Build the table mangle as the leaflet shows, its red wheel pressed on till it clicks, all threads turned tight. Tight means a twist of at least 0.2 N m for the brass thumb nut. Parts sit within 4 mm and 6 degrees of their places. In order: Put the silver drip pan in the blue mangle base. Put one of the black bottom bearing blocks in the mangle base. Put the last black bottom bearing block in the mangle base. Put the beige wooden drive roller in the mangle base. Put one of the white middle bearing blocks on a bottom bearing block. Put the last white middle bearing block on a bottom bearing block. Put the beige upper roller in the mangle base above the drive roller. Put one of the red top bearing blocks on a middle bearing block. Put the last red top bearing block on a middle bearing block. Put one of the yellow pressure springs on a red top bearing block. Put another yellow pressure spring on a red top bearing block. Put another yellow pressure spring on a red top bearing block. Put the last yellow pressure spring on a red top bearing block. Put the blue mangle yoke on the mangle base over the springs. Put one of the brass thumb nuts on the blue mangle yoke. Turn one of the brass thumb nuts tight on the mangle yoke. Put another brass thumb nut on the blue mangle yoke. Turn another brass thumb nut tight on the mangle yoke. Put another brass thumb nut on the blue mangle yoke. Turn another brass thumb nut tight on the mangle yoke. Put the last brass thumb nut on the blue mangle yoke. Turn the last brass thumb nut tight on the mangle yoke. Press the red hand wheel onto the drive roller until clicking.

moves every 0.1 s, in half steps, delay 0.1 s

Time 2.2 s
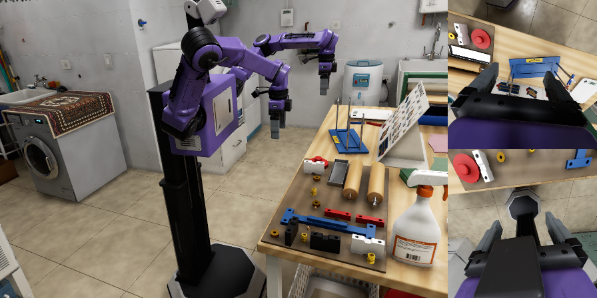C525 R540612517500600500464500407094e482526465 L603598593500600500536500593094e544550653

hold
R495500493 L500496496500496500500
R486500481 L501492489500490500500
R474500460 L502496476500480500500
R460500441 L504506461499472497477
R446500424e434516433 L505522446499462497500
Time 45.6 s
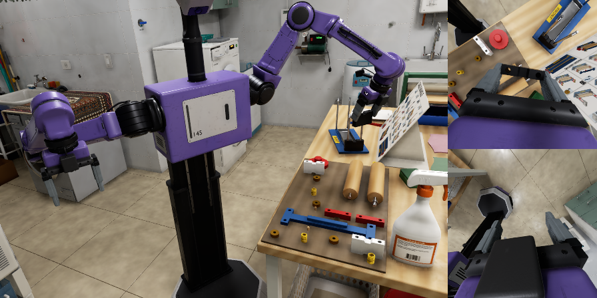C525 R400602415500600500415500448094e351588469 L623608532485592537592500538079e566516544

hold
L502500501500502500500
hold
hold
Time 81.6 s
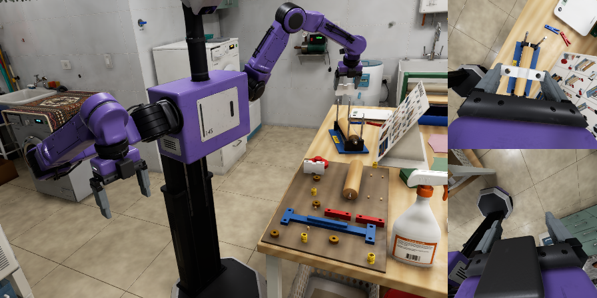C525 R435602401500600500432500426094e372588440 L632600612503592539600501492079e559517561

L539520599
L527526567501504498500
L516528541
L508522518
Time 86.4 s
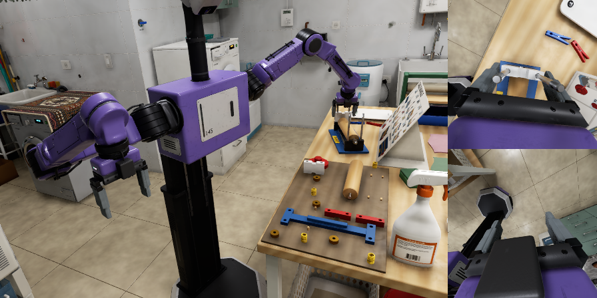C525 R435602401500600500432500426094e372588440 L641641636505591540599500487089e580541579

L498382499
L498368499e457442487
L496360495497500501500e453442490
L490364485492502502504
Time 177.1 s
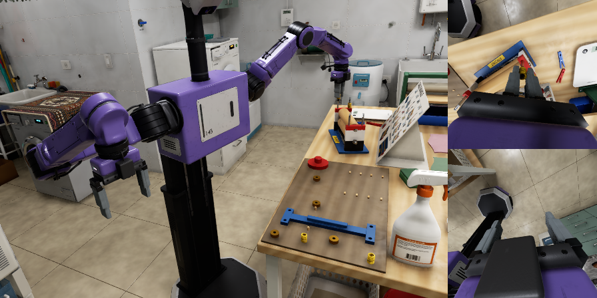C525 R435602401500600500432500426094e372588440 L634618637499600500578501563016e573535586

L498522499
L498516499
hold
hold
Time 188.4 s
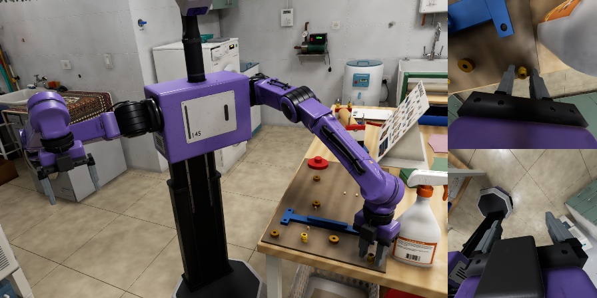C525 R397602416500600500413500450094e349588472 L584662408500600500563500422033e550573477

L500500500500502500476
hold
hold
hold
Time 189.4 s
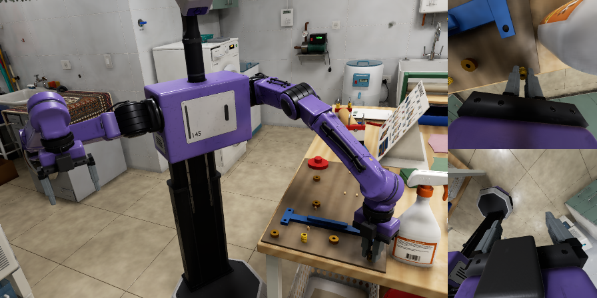C525 R397602416500600500413500450094e349588472 L584659409500600499563500423016e549571477

L485448604502482501500e486356538
L481448624502480501500e485354551
L479450637502480501500
L479452640502478501500
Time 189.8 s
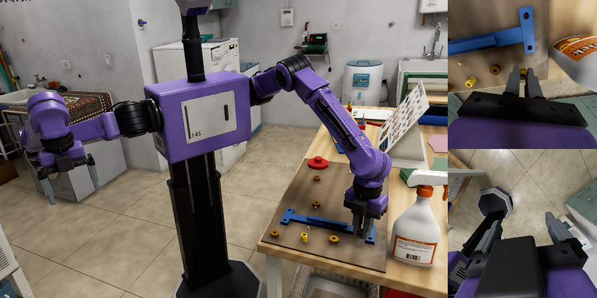C525 R397602416500600500413500450094e349588472 L582651424500600499571499429016e547550481

L483454642502478501500
L487456642502476501500
L491456644503476502500
L495456644503476502500e478422572
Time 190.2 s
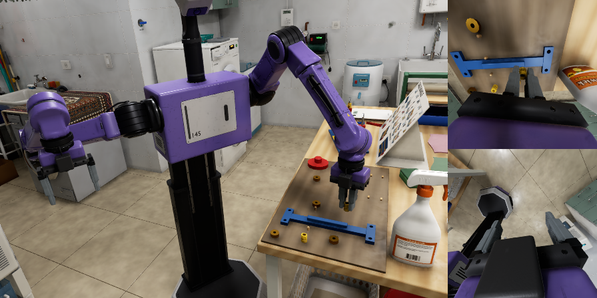C525 R397602416500600500413500450094e349588472 L579644446500600499579499438016e543531491

L500456644502478501500
L505458643502478501500
L510458643502476501500
L514458643502476501500e481450579
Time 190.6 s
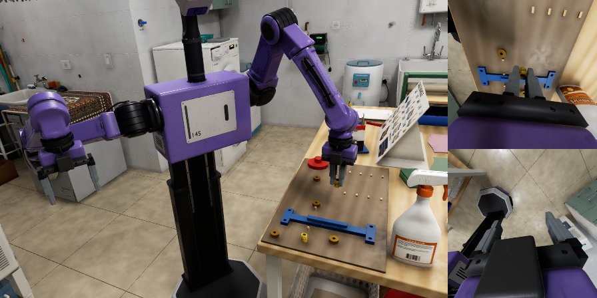C525 R397602416500600500413500450094e349588472 L579637468500600499586499449016e540519504

L520458641502476501500e477456574
L525458640502476501500e476462571
L532460639502476501500e482468570
L538460638502476501500
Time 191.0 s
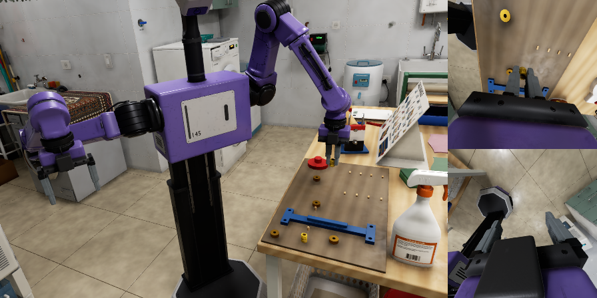C525 R397602417500600500413500450094e349588472 L582630490500600499592500460016e537511516

L544460634502478501500
L551460634503478499500e487486543
L558460631503478499500e492492523
L563460629503476499500e497500496
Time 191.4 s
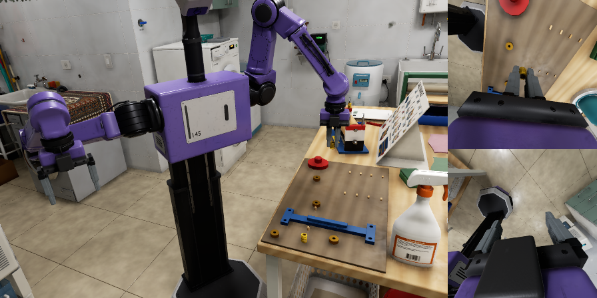C525 R397602417500600500413500450094e349588472 L589624511500600499596500472016e535507527

L571460624503476499500e511508476
L576462622503476499500e527516460
L584462620503476499500e545522452
L589462616503476499500e564528451
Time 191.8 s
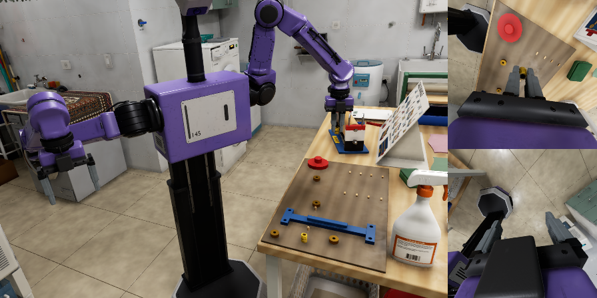C525 R397602417500600500413500450094e349588472 L599618531499600499599500485016e536508526

L595462613503478499500e579530466
L599464610503478499500e586528493
L604466609503478499500e591526521
L605468607503476499500e593524538
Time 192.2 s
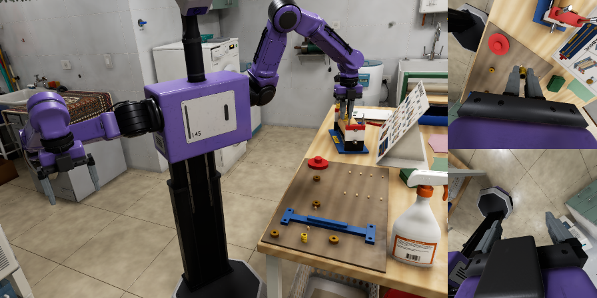C525 R397602416500600500413500450094e349588472 L613613548499600499600501497016e547511521

L610472603501476498500e595528548
L610474598501476498500
L602482589501480498500
L589488575503484499500
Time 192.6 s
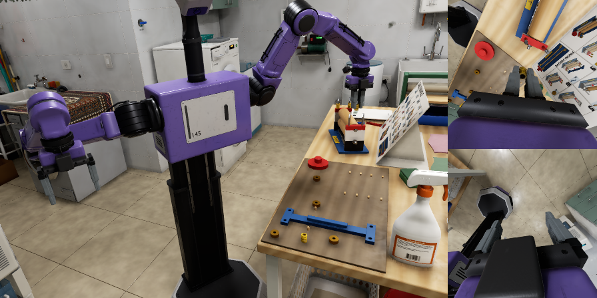C525 R397602417500600500413500450094e349588472 L630608564499600499600501510016e561515529

L564500554
L541510537
L522512519
L511510509
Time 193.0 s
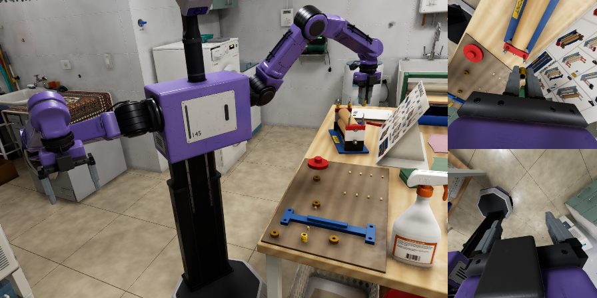C525 R397602417500600500413500450094e349588472 L639609572499600499599501515016e571520536

L503506502501500498500
hold
hold
hold
hold
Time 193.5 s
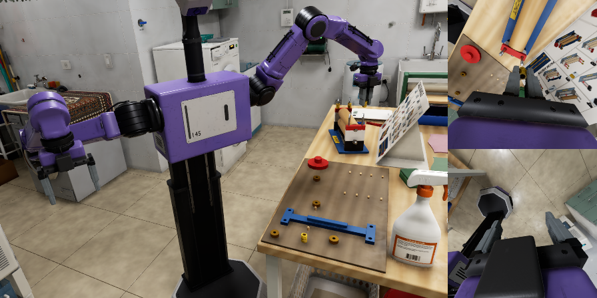C525 R397602417500600500413500450094e349588472 L640610573500600500599500515016e572521537

L500512500
L500524500
L499532502
L499530502e512512495
L499526502
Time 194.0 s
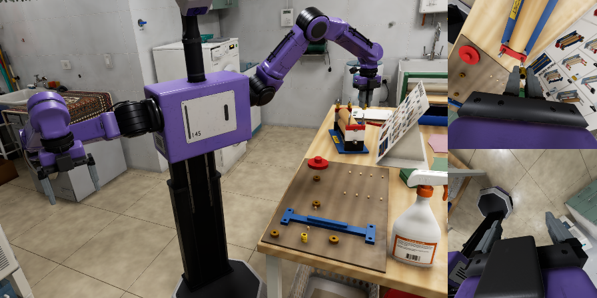C525 R397602417500600500413500450094e349588472 L640613573500600500599500515016e573522537

L500524500
L500522500
L500522500
L500522500
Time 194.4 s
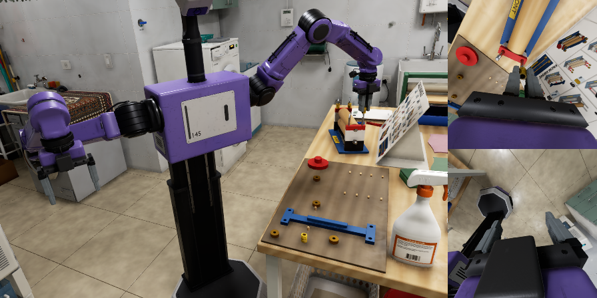C525 R397602416500600500413500450094e349588472 L640617573500600500599500515016e575524536

L500522500
L500522500
L500522500
L500516500
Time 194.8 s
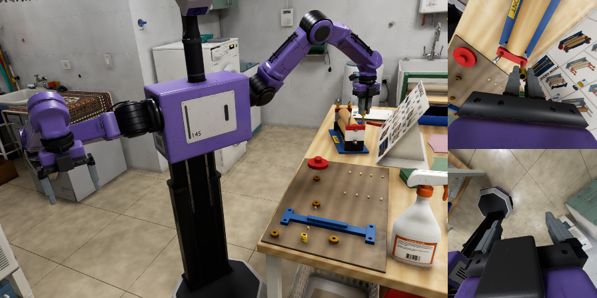C525 R397602417500600500413500450094e349588472 L640620573500600500599500515016e576525537

hold
hold
hold
L500514500
L500526500
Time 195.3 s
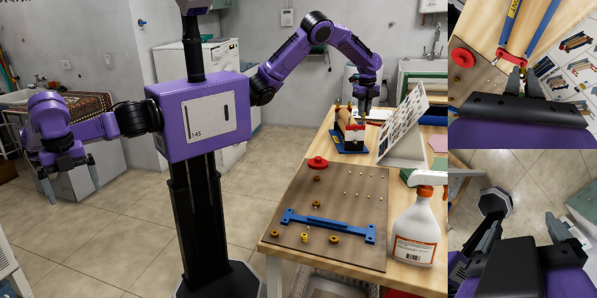C525 R397602417500600500413500450094e349588472 L640622573500600500599500515016e577525537

L500540500
L500542500
L500538500
L500526500
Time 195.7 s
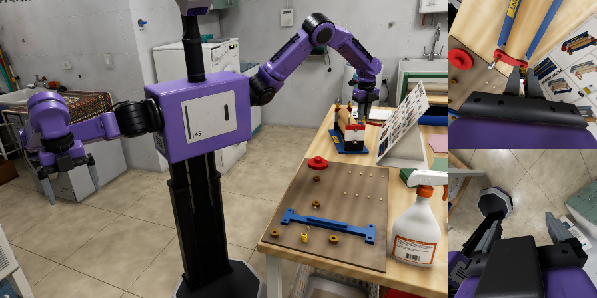C525 R397602417500600500413500450094e349588472 L640627573500600500599500515016e579527538

L500516500
L500508500500500500511
hold
hold
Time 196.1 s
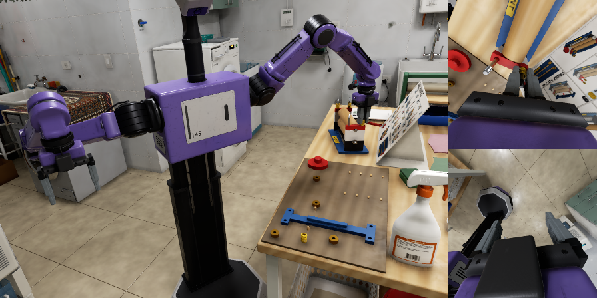C525 R397602417500600500413500450094e349588472 L640630573500600500599500515016e580528538

hold
hold
hold
L498482499
L500460500
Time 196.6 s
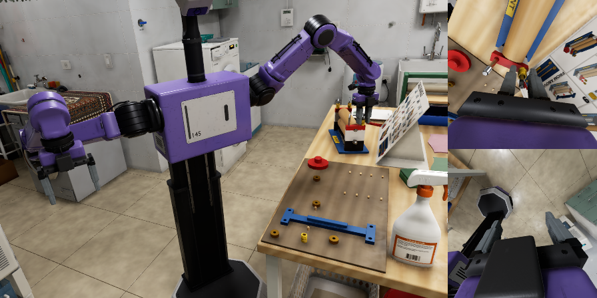C525 R397602417500600500413500450094e349588472 L640631573500600500599500515027e580529538

L500430500e475474488
L499406497e467468486
L495392481500496500500e456462476
L488392459500490500507e448462466
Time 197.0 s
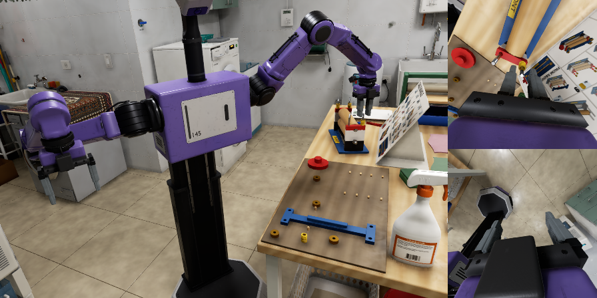C525 R397602417500600500413500450094e349588472 L640620573500600500599500515027e577525537

L478414424500486500500e441466446
L468444393500482500500e438474431
L460472370499478502500e436482421
L454490360499478502500e436488418
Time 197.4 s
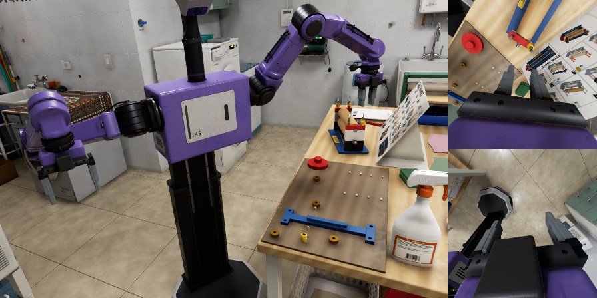C525 R397602417500600500413500450094e349588472 L637607561501600500597499523034e568519530

L451500358499476502500e435494420
L447506361499478502500e433498424
L443510363499476502500e430504429
L441514364499478502500e428508432
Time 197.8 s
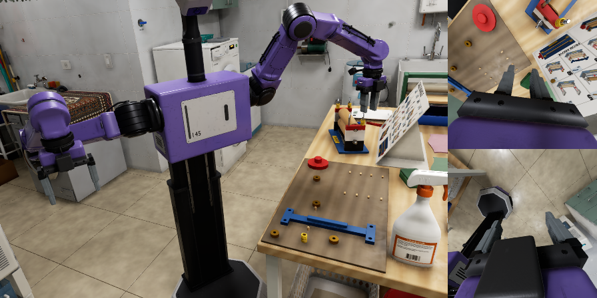C525 R397602417500600500413500450094e349588472 L630606539501600500594499535034e557518517

L438518365499478502500e428510437
L434520367499478502500e425512442
L431522370499476502500e424514446
L427524372499476502500e427510462
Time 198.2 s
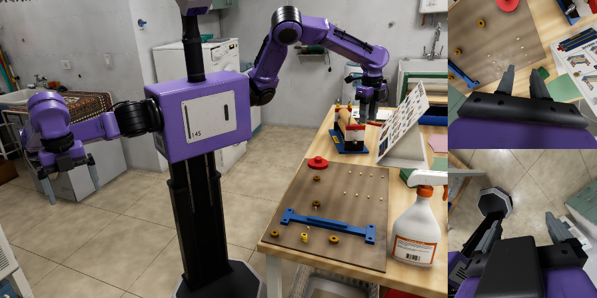C525 R397602416500600500413500450094e349588472 L620608518501600500589499546034e546519506

L424524373499476502500e435498485
L421526374499478502500e444486506
L420528377499478502500e455480519
L416528380499478502500e465480522
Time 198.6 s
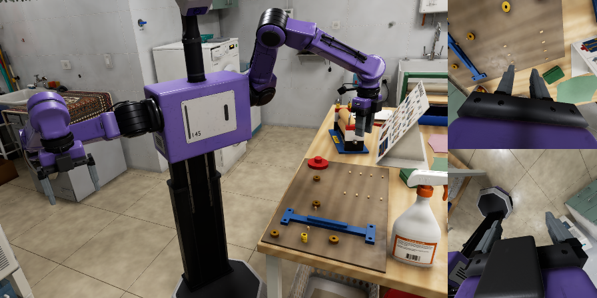C525 R397602416500600500413500450094e349588472 L609612498500600501582500557034e535520501

L413530381497476501500e474482522
L409530383498476499500e482486520
L408532385498476499500e489490516
L405532387497478501500e497494510
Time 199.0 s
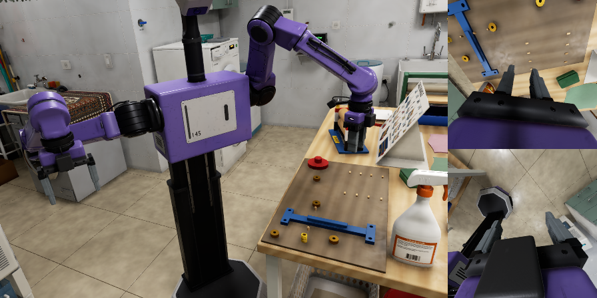C525 R397602417500600500413500450094e349588472 L596617479500600501574499567034e530517504

L403534391497478501500e503498504
L399536393499478502500e508502498
L398540395499478502500e512508491
L396542399499478502500e514512483
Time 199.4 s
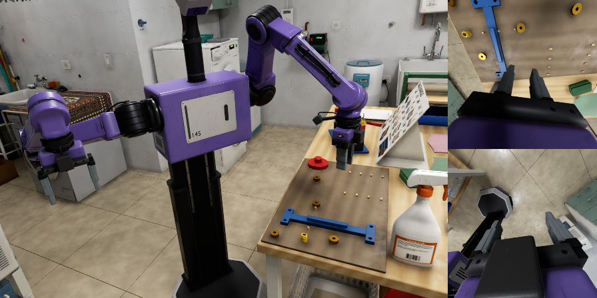C525 R397602417500600500413500450094e349588472 L581622462500600501565499576034e529517505

L394544402497478501500e513518477
L392546406497476501500e512522470
L393550408497476501500e513530464
L393556413497478501500e513536457
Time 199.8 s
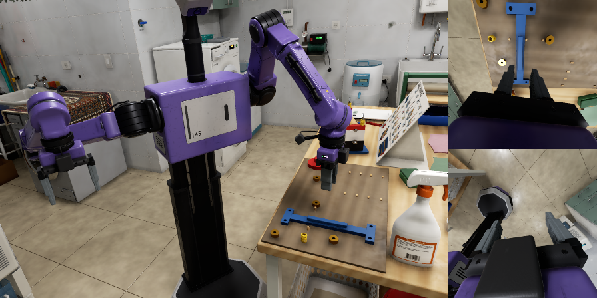C525 R397602416500600500413500450094e349588472 L564629447500600501555499583034e530520501

L396566419497480501500e514546450
L406578430499482502500e519554446
L431586450499486502500e528558449
L461588471e538556457
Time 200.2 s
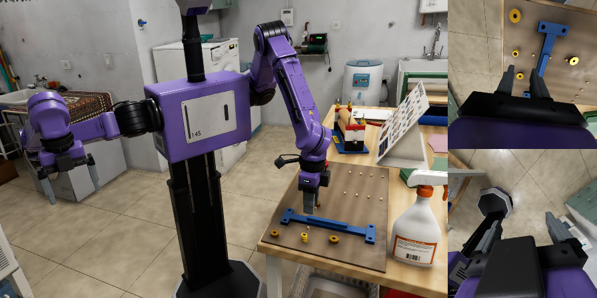C525 R397602416500600500413500450094e349588472 L549640434500600501546499589034e532526494

L484576489e537546470
L495558497e531534478
L500538500e523522488
L500522500e517512494
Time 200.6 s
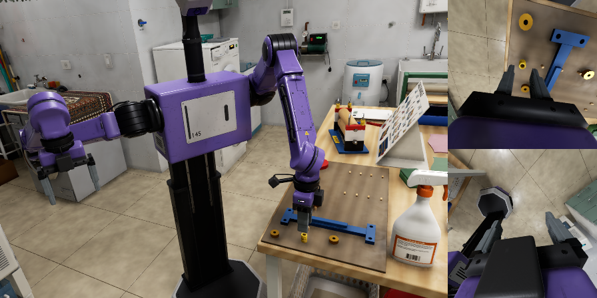C525 R397602416500600500413500450094e349588472 L546651431500600501543500590034e537534488

Le513506498
hold
hold
hold
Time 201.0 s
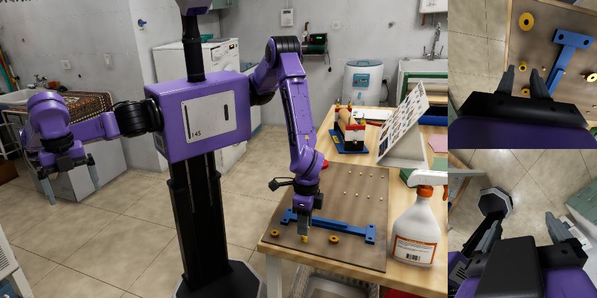C525 R397602416500600500413500450094e349588472 L545653431500600500543500590034e540536487

hold
L502514501
L502528501498500499500
L502542501
L500544500
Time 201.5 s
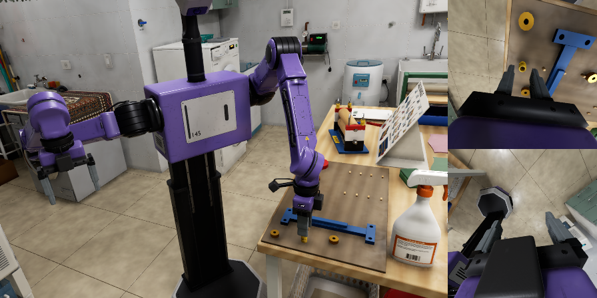C525 R397602417500600500413500450094e349588472 L546655431500600500543500590034e540537486

L500536500
L500526500
hold
hold
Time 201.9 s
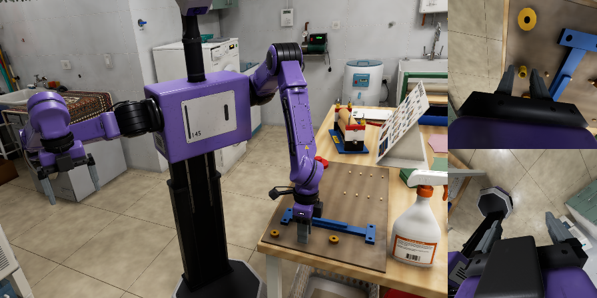C525 R397602416500600500413500450094e349588472 L546661431500600500543500590034e540541484

hold
L499500502500500500475
hold
hold
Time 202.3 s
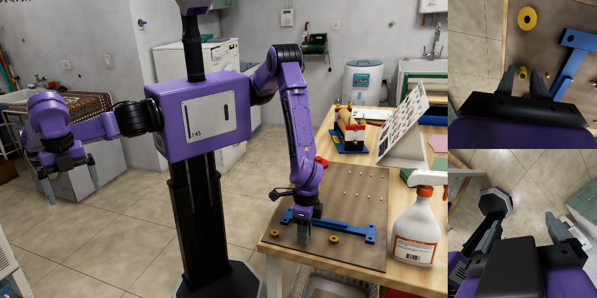C525 R397602417500600500413500450094e349588472 L546662431500600500543500590030e540541484

L500500500
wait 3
L500482500
L503462502
L522442514500498500500
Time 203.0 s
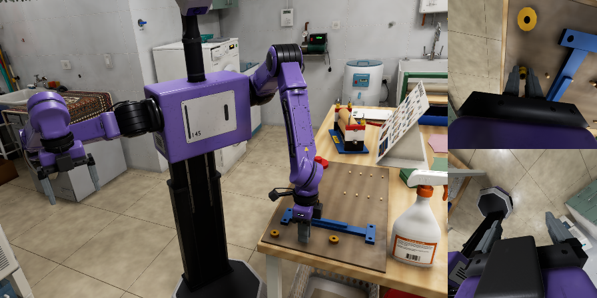C525 R397602416500600500413500450094e349588472 L546662431500600500543500590017e540541484

L543434529500494500500
L572434547500492500500
L594438562500490500500
L608444574502488501500
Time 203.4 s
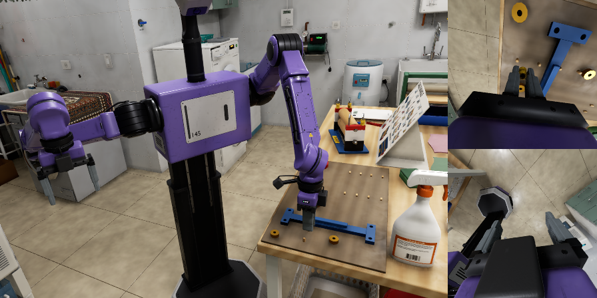C525 R397602416500600500413500450094e349588472 L551652435500600499541501591017e542534489

L608448581502488501500
L607450587502486501500
L605452591501486498500
L603452594501486498500e547464581
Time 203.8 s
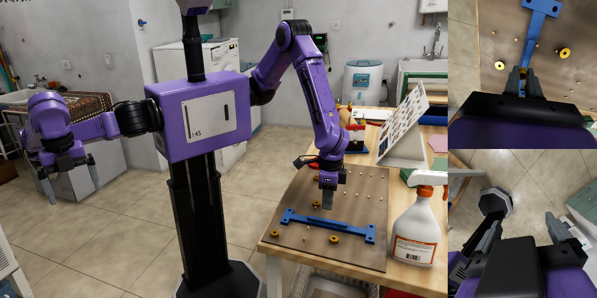C525 R397602416500600500413500450094e349588472 L568644447500600499536501593017e550525500

L601454598501488498500e545468584
L599456601502488501500e541470587
L597456605502488501500e533472585
L594456607502488501500e526474585
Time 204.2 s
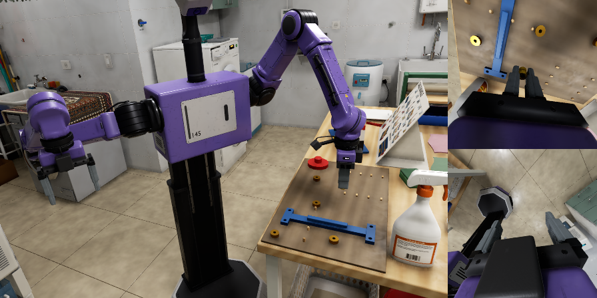C525 R397602416500600500413500450094e349588472 L583636462500600499529501596017e557520514

L589458611503488499500e519476586
L585458614501488498500
L581458618501486498500
L577458621501486498500
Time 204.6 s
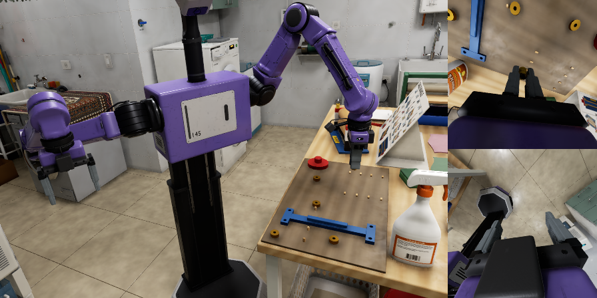C525 R397602416500600500413500450094e349588472 L598629479500600499523501597017e561516528

L572460625503488499500
L567460627503488499500e484484562
L563460629502488501500e469482531
L558460631502486501500e458480502
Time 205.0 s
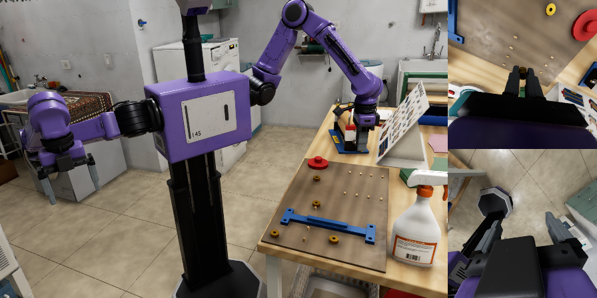C525 R397602417500600500413500450094e349588472 L609623499500600499516501599017e561513541

L554460633501486498500e458482488
L550460636501486498500e466486488
L547462638501488498500e475490488
L541464640501488498500e484494484
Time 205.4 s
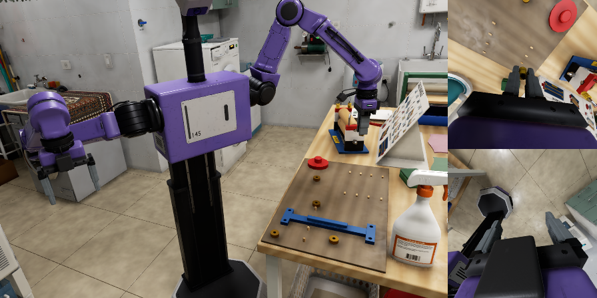C525 R397602416500600500413500450094e349588472 L617617519500600499508501600017e555510542

L536466641503488499500e494498478
L531466641503488499500e502502476
L526468643503488499500e512508475
L521472642501486498500e523512476
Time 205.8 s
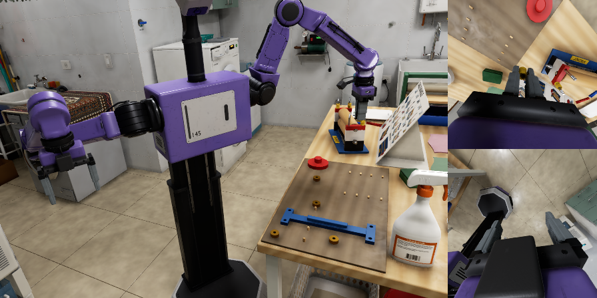C525 R397602417500600500413500450094e349588472 L623612542500600499502501600017e554510540

L517474642501488498500e531518476
L512482630501490498500e538520480
L508490612502492501500e542524482
L505502581e537522486
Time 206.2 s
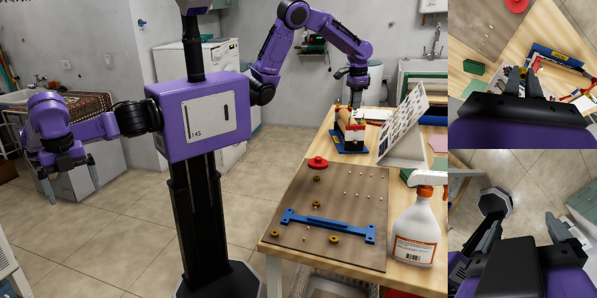C525 R397602417500600500413500450094e349588472 L626608564500600499495501600017e558512537

L504510550e530520487
L502514526e521514487
L501512510e515510485
Le509506489
